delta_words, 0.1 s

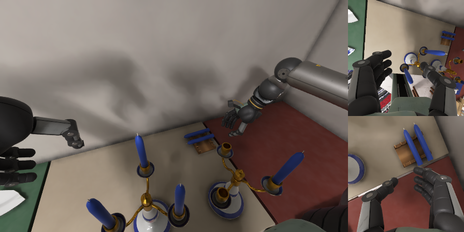R 250 489 469, -40 92 3, 2 -2 100, 34, tips 0 -27 144, 23 25 146, 0 25 147, -23 25 146. L -215 221 155, 1 94 34, 89 -17 42, 64, tips 0 42 145, 23 -40 147, 0 -40 147, -23 -40 147. Base. Camera 623, 0 66 75, 100 0 0

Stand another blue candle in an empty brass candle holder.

R left 47 up 22 away 15 tipaway 6 ccw 3 tipright 9 open 1t500500500i500500500m500500500r500500500 L right 0 open 1t500500500i500500500m500500500r500501500 B500500500
